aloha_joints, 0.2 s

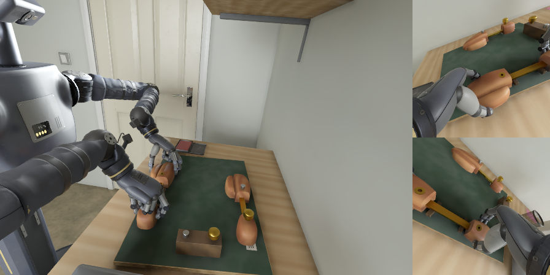R joints 85 43 -95 130 -134 85 -90, 460 -115 42, -2 -1 -100, 100 0 -2, 44, tips 14 16 124, 23 74 126, 7 76 125, -10 43 56, -22 41 51. L joints 75 55 -91 136 36 -68 100, 442 103 32, 2 -34 -94, -100 -4 0, 77, tips 15 -3 125, 23 -96 126, 6 -95 125, -10 -43 56, -22 -42 51. Torso joints 676. Base. Camera 616 -517 461, -3 91 -41, 99 7 8
[1.312, 0.953, -1.596, 2.370, 0.631, -1.185, 1.737, 0.80, 0.015, -0.003, 0.125, 0.023, -0.096, 0.126, 0.006, -0.095, 0.125, -0.010, -0.043, 0.056, -0.022, -0.042, 0.051, 1.491, 0.751, -1.658, 2.264, -2.335, 1.491, -1.572, 0.46, 0.014, 0.016, 0.124, 0.023, 0.074, 0.126, 0.007, 0.076, 0.125, -0.010, 0.043, 0.056, -0.022, 0.041, 0.051, 0.676, 0.000, 0.000, 0.000]

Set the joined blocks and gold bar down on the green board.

[1.309, 0.923, -1.592, 2.365, 0.628, -1.205, 1.750, 0.65, 0.015, -0.020, 0.125, 0.023, -0.090, 0.127, 0.006, -0.085, 0.125, -0.010, -0.043, 0.056, -0.021, -0.042, 0.051, 1.490, 0.727, -1.656, 2.258, -2.335, 1.502, -1.560, 0.31, 0.016, 0.035, 0.121, 0.022, 0.065, 0.124, 0.007, 0.067, 0.122, -0.010, 0.043, 0.055, -0.022, 0.041, 0.051, 0.676, 0.000, 0.000, 0.000]
